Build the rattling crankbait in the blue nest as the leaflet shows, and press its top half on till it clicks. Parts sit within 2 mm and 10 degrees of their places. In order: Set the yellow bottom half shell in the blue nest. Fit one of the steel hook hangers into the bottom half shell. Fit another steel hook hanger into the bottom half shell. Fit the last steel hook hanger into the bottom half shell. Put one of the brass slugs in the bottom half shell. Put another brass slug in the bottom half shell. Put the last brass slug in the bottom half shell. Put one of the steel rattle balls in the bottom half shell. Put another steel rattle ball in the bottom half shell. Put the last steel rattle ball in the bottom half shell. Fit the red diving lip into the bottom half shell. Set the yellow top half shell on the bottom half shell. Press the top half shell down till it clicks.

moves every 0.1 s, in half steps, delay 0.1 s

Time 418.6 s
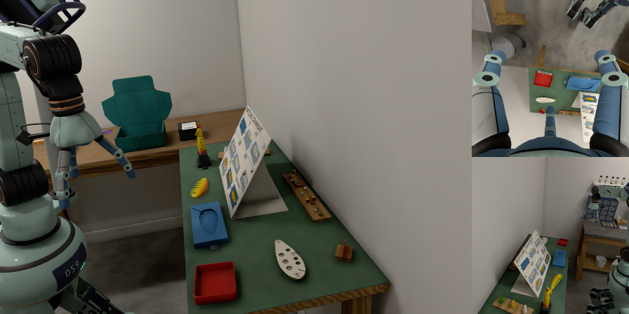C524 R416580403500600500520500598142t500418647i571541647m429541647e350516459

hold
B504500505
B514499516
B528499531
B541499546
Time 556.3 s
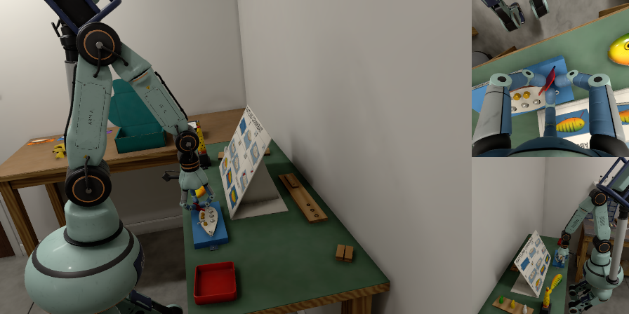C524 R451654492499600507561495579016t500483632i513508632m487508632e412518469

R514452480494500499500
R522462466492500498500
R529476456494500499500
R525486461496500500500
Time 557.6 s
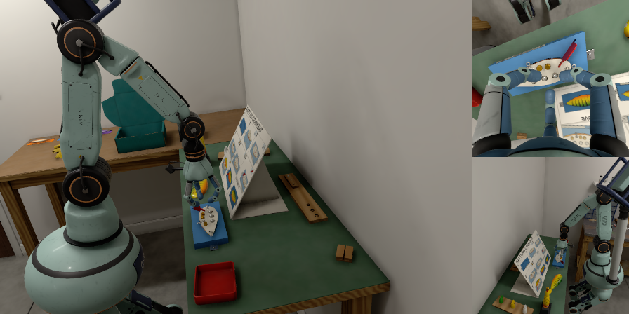C524 R458643482500600500561500579046t500469643i527516644m473515644e404515465

Rt500461501i537521499m464521499
Rt500477496
hold
hold
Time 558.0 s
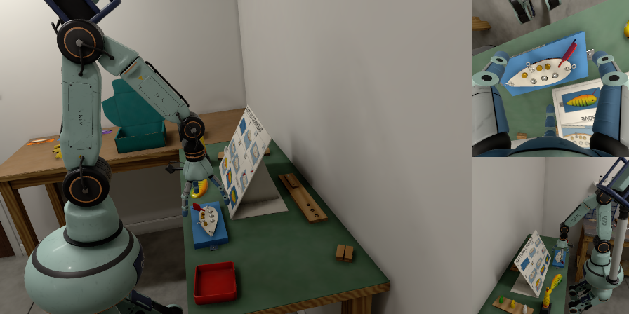C524 R458643482500600500561500579142t500421647i569540647m431540647e404515465

Ri501500500
hold
R499500502500498500500t500506500i494497500m505497500
R496496518500490500500t500513500i489494500m511494500
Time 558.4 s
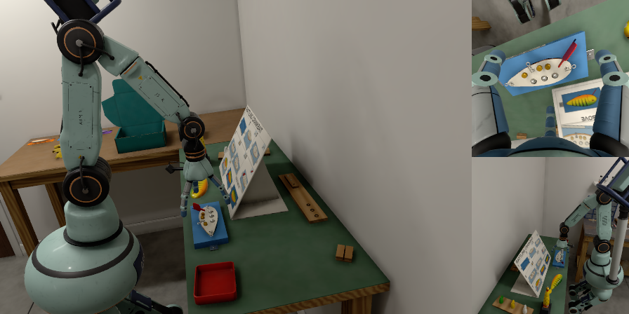C524 R458643482500600500561500579142t500418646i571541646m430541647e404515465

R491492538500476500500t500513500i490494500m510494500
R485492561500452500500t500510500i490494500m509495500
R481496579502430501500t500506500i490494500m510494500
R481500579502420501500t500504500i490494500m510494500
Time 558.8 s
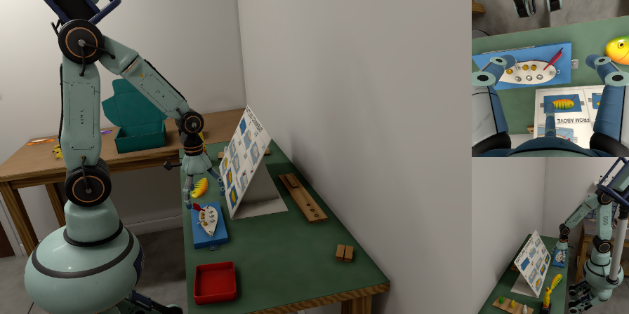C524 R456642492500600500538500593118t500433647i558534647m442534647e403515466

R481502575502414501500t500504500i490494500m510494500
R483500571502414501500t500506500i496498500m504498500
R483500569502414501500t500508500i496498500m504498500
R484500568502414501500t500509500i497498500m503498500
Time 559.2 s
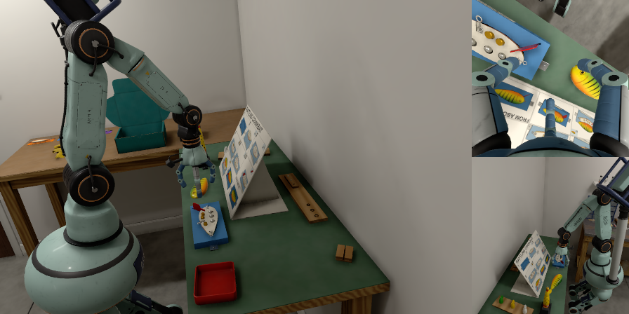C524 R452642508500600500474500597099t500439647i549528647m451528647e406516469

R484500568502414501500t500498500
R483502571502414501500t500501500i491495499m508495499
R481504575500414500500t500502500i499500500m501500500
R481514575500420500500t500505500
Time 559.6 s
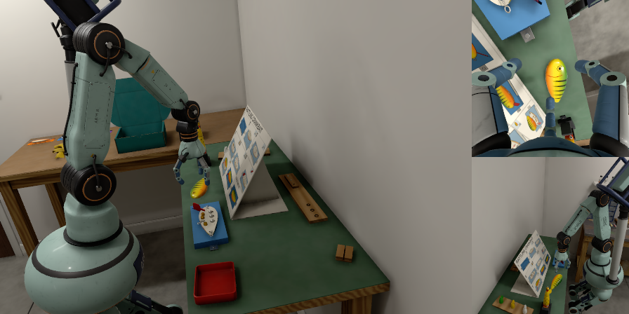C524 R448642524500600500420500560088t500442647i543525646m457525646e409518475

R482528567502432501500t500504500m497502500
R489536543502454501500
R497534516502478501500
R501520503
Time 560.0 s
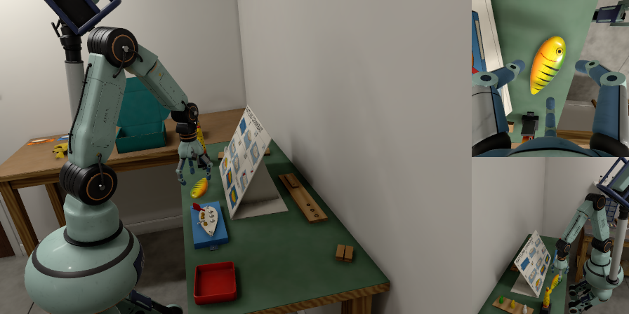C524 R445648536500600499402500520089t500447647i545526647m455526647e414521485

hold
hold
hold
hold
R498514499500498500500
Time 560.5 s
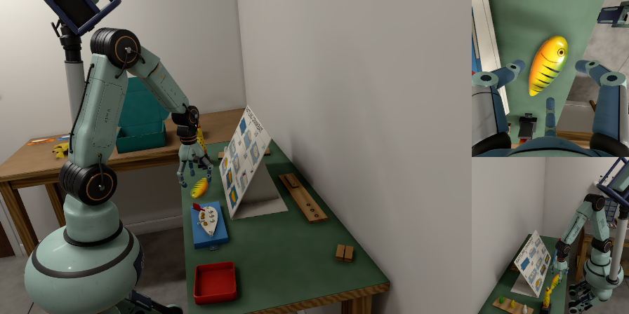C524 R445650536500600500402500519089t500447647i545526647m455526646e415522487

R497528497500496500500
R499536497500494500500
R499538497
R500532500
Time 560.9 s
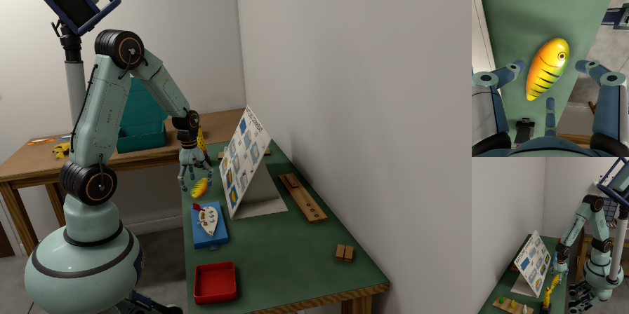C524 R444655535499600500401500516089t500447647i545526647m455526646e418524490

R500520500
R500510500
hold
hold
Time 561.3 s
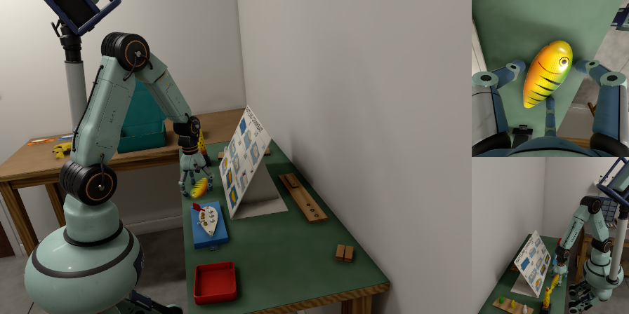C524 R444659535499600500401499516089t500447647i545526646m454526646e420526492

Rt500512500i490494500m511494500
R500504500
R500504500500498500500t500512500i490494500
Rt500512500i490494500m510494500
R498504499500500500500t500501499i499499500m500499500
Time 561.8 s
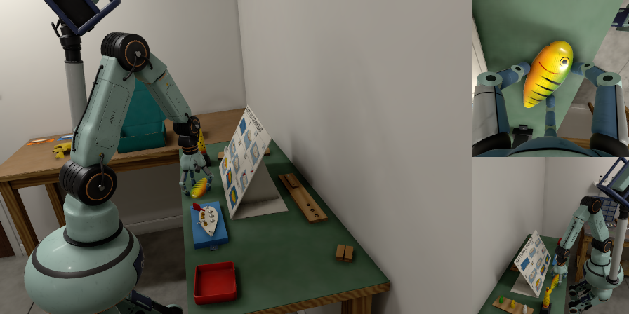C524 R445659535500600500401500515072t500455647i538522647m462522646e420526492

Rt500504499i495497499m504497499
Rt500507498i492495498m508495498
R500504500
Rt500509499
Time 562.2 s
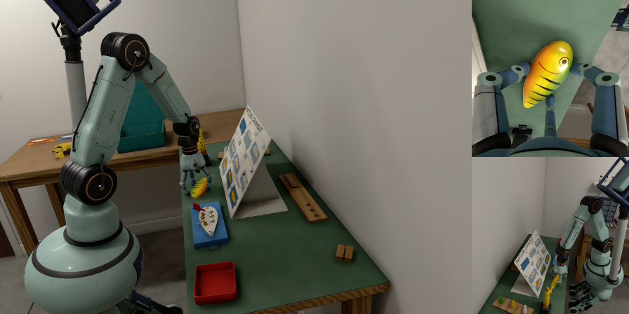C524 R444659535500600500401500515070t500456647i537521646m464521646e419526492

Rt500508499i493495499
Ri493494499m506495499
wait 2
R500496500
R500486500500502500500
R500468500500512500500
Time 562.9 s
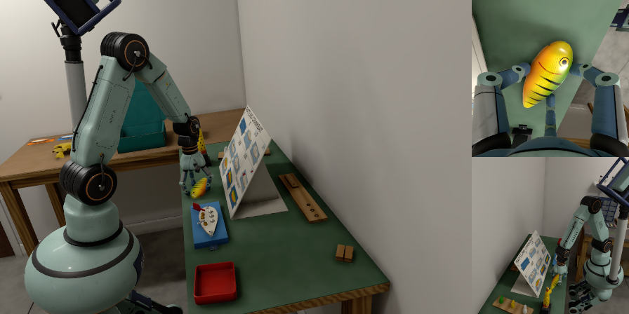C524 R444659535500600500401500515068t500456647i536521646m465521646e419526492

R501454498500524500500
R505442489498546499500
R509436476498566499500
R513450458499576497500i494493499m505494500
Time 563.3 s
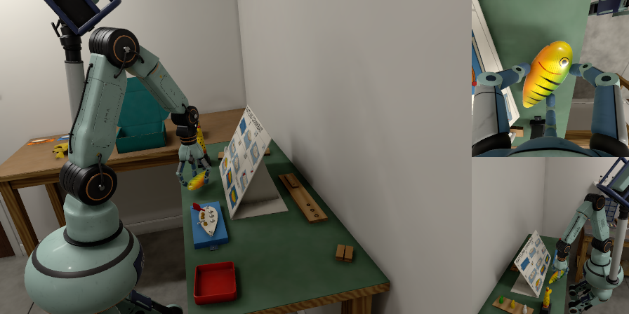C524 R445648534500600499409501541068t500456647i536521646m465521646e415522486

R517470444497578497500
R520488443497578497500
R520496443497580497500
R519500445497578497500
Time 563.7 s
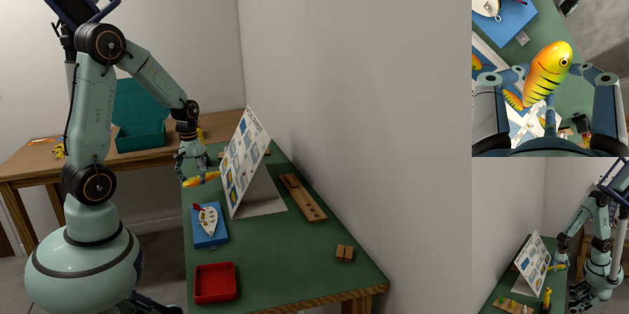C524 R449642522502600498448503586068t500456647i536521646m465520647e410518476

R519500445499578497500
R518500447500580496500
R516500446498578495500
R518500447499578493500
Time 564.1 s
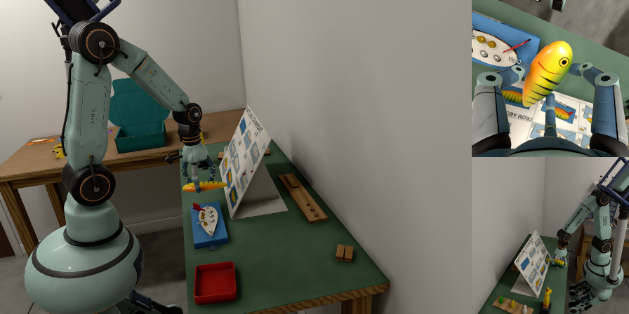C524 R453642509503600496507503600068t500456647i536521646m465520647e408517472

R518500447499578493500
R517500444499580493500
R519500440501580494500i495493498m504494498
R520500437501580494500
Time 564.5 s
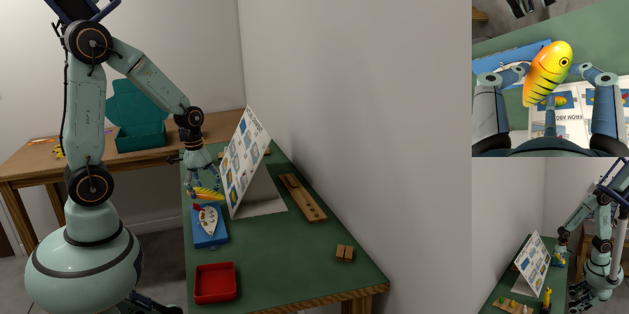C524 R457642497505600494562501578068t500456647i536521646m465520647e406516469

R522502433499576493500
R522510433499570493500
R521518439501560494500
R513526462500538496500
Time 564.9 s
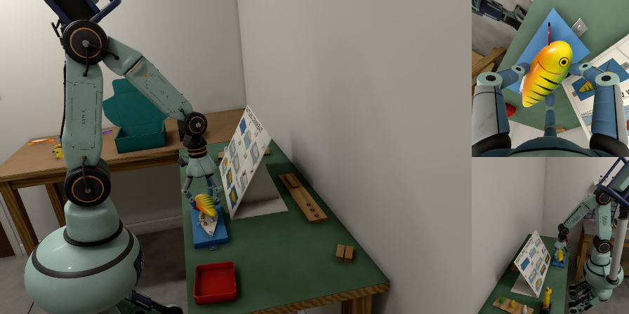C524 R462644483506600493594497533068t500455647i536520646m465520646e405516467

R505528485499516497500
R502516496498506499500
R500504500
hold
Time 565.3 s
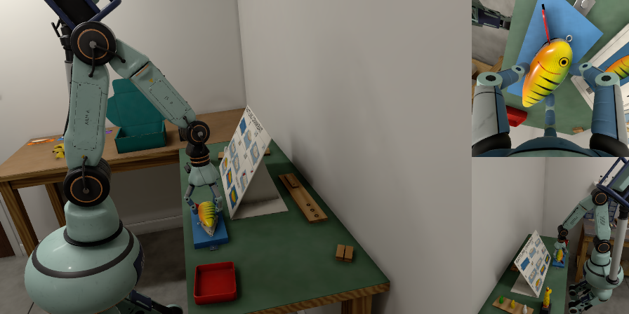C524 R464648479506599492598496520068t500455647i536520646m465520646e410517468

hold
R500500500
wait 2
R500502500
R501506503498502499500
R502506501
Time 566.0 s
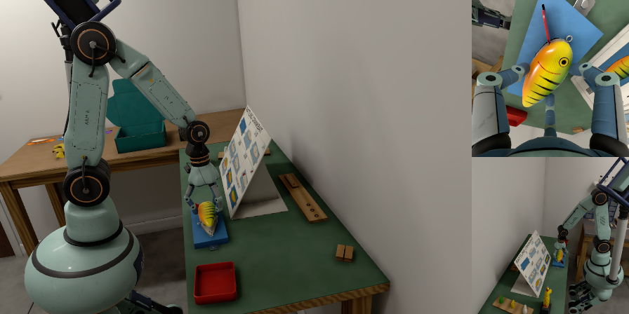C524 R463648479506599491598496520068t500455647i536520646m465520646e410517468

R502504501
R500504500
hold
R498502499
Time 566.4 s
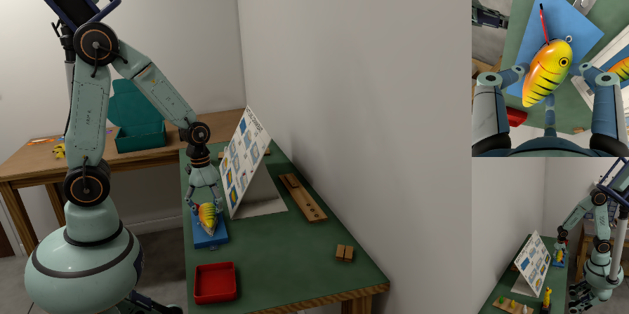C524 R464649479506599491598496519068t500455647i536520646m465520646e411517468

hold
hold
R502502501
R500502500
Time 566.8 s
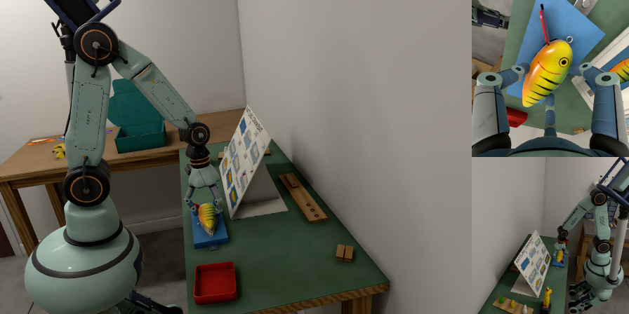C524 R464650479506599491598496519068t500455647i536520646m465520646e411517468

hold
hold
hold
hold
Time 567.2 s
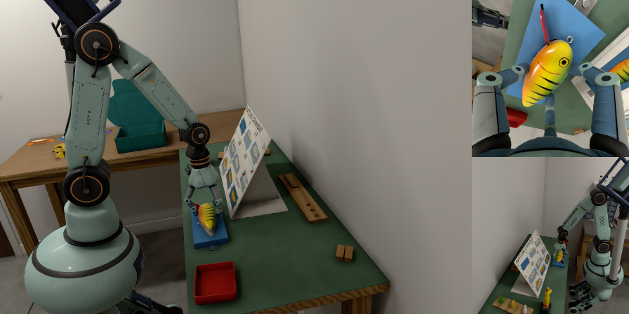C524 R464650479506599491598496519068t500455647i536520646m465520646e412517468

R500502500
hold
R500502500
R501504498504500502500
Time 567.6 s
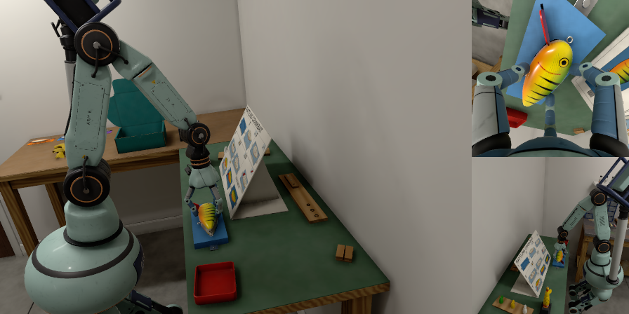C524 R464650479506599491598496519068t500455647i536520646m465520646e412517468

R501506498510500502500
R502506496513498501500i496493499m502496499
R502506496511498501500
R501506498506500501500
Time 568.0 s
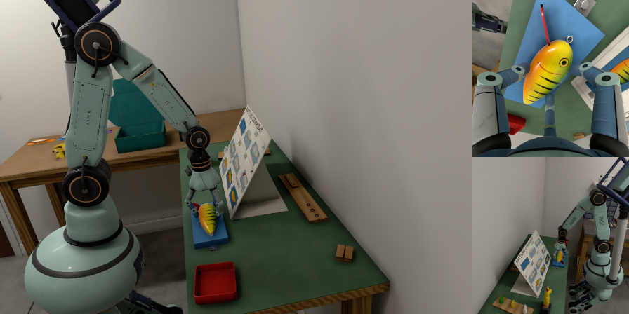C524 R464651479505600498598496520067t500455647i536520646m466518646e412518468

hold
R500502500
hold
hold
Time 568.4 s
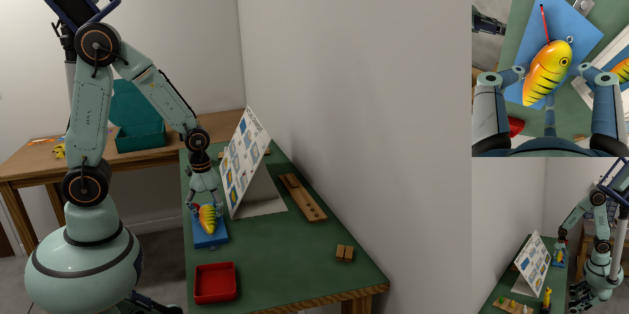C524 R464651479504600499598496519066t500456647i535520646m466519645e413518467

Rt500504500i498497500m501498500
Rt500501500i500500501m500500501
Rt500498500i502501500m498501500
Rt500496500i504502500m496502500
Rt500494500i507503500m492505500
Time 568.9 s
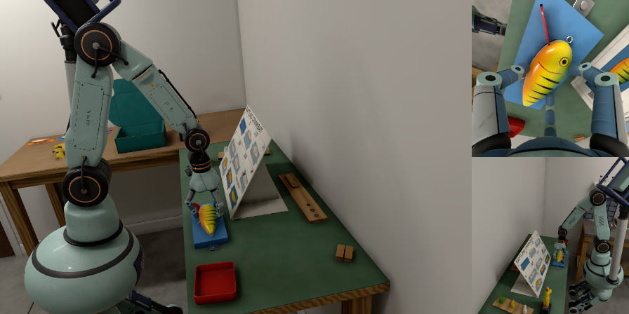C524 R464651479504600499598496519068t500454647i536521646m466519646e413518467

Ri508504500m491506501
Rt500499500i505503500m494504501
Ri501501500m498502501
Rt500502500
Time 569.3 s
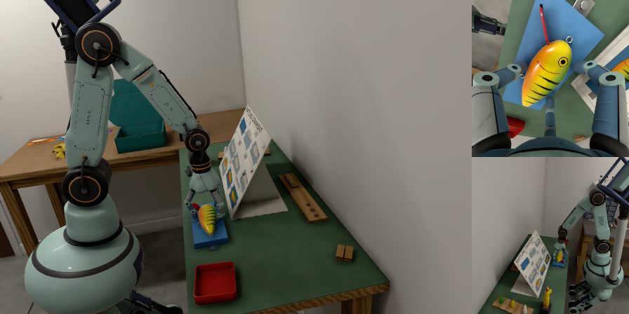C524 R464652479504600499598496519083t500450647i543524646m457525647e413518467

Rm501500500
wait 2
R500486500
R496474498501500503500
R490478493502502505500
R485490489501502507500
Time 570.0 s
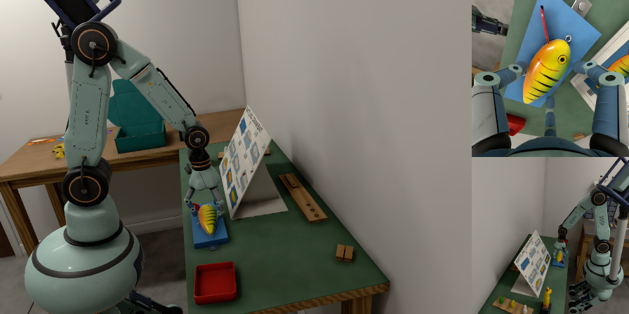C524 R463649479504600500598496519081t500451647i542524646m458525647e410517467

R490496493
hold
R498500499
hold
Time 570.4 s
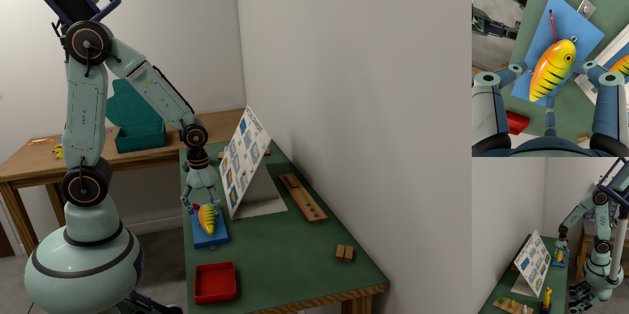C524 R461647477501600500598499518081t500451647i542524646m458525647e409516466

hold
hold
Rt500521500i484491501m516491500
Rt500519503i490494504m510494504
Rt500519502i490494503m510494503
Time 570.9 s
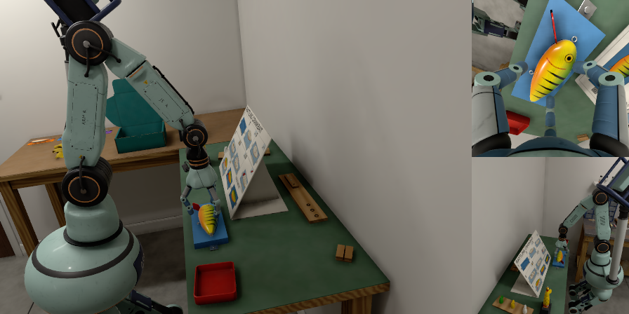C524 R461647477501600500598499518075t500455647i540523647m460523647e409516466

Rt500520499i488493501m512493501
Rt500519497i485492499m515491499
Ri484491498m515491499
Rt500506499i485492497m514491498
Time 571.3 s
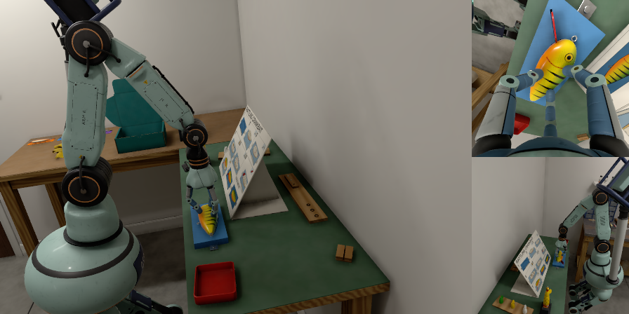C524 R461647477501600500598499518034t500482648i525514649m474515650e408516466

Rm515491497
Rm516491494
Rm507496497
Rm499501500
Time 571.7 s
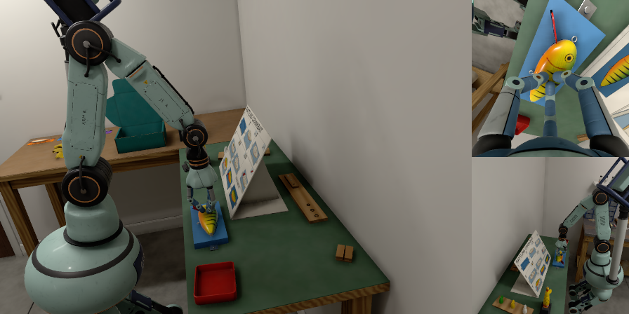C524 R461647477501600500598499518006t500488647i511506647m492504647e409516466

hold
Rt500501500
R500504500
R500508500
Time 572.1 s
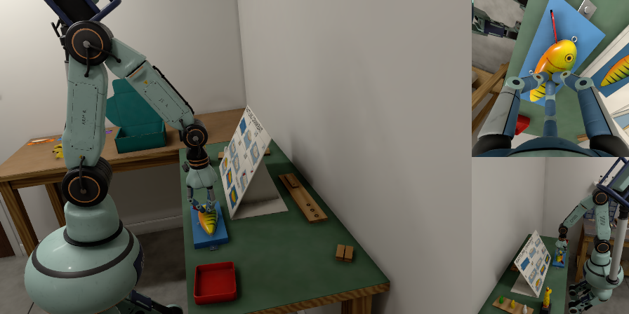C524 R461647477501600500598499518006t500488647i510506646m491505646e409516466

R500508500
R500508500
R502508501
hold
R501508503m499502501
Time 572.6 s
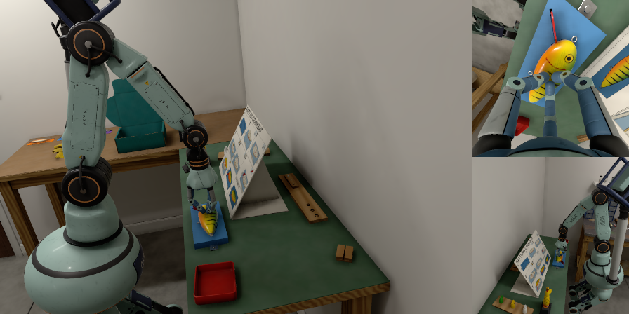C524 R461648477501600500598499518005t500489647i510505646m491504646e410517466

R501512503i499500501
R500516500
R500522500
R500526500
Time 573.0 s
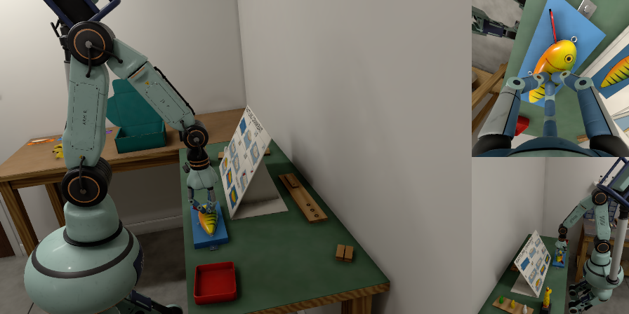C524 R462648477501600500598499519005t500489647i510505646m491504646e410517466

R500530500i500501502m499503502
R499532502499500502500
R499534502m500504502
Ri500502502
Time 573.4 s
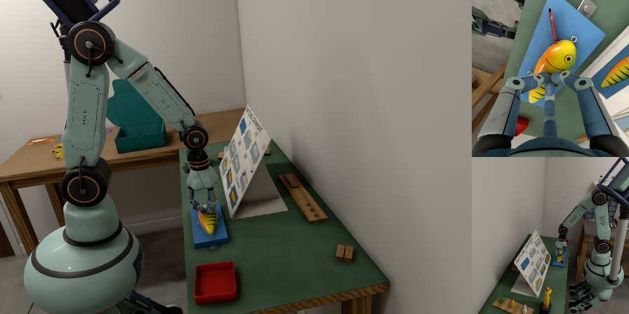C524 R462649477501600500598499519005t500489646i509505646m490504646e410517466

hold
Rm500505503
Ri501502503
hold
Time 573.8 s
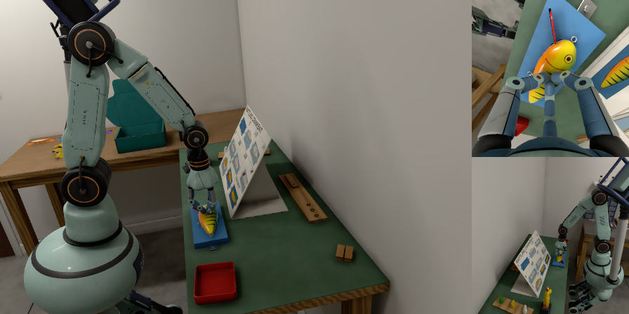C524 R462649477501600500598499519005t500489646i509505646m490504646e410517467

Ri501503503m500506503
hold
Rt500501501
Rm500507503
hold
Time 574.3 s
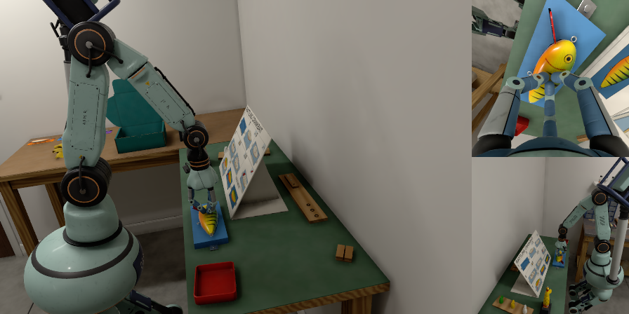C524 R462648477501600500598499519005t500489646i509505646m490504646e410517466

R500528500i501503503m499507503
R500522500
R500512500m499507503
R500504500i502503503m499508503
